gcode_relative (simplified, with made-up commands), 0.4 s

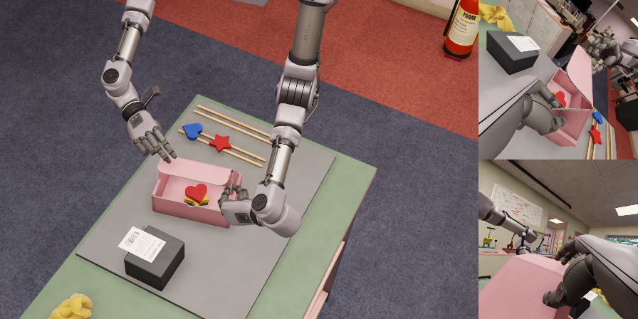R 263 -62 198, 32 73 -61, 72 24 65, 66, tips 15 7 124, 24 87 126, 5 88 125, -11 40 66, -27 37 59. L 282 113 131, -86 -32 -39, -46 82 35, 0, tips 14 -37 124, 21 -49 125, 5 -55 127, -12 -43 55, -28 -40 51. Base. Camera 1353 326 1595, -62 -12 -77, -25 97 6

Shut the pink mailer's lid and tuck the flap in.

T1 G91 G1 X2.0 Y4.5 Z-3.5 A0.0 B0.0 C0.0 S65.8
